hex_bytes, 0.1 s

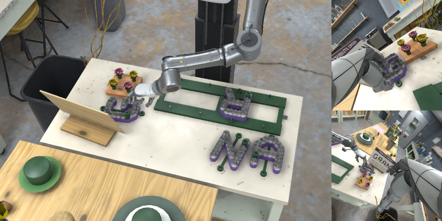R -254 993 1586, 0 100 0, -39 0 -92, 104, tips 9 -10 133, 25 112 135, 7 113 135, -11 113 131. L -179 1375 1229, -20 98 6, 96 21 -21, 44, tips 14 -21 134, 26 -81 135, 7 -81 135, -11 -44 71. Base. Camera 1460, -4 76 65, 100 5 0

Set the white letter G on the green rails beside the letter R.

8008008008008008000008008008008008008008008008008008008007E379D85281A7FC7F8933800800800800800800800800800800800800800800800
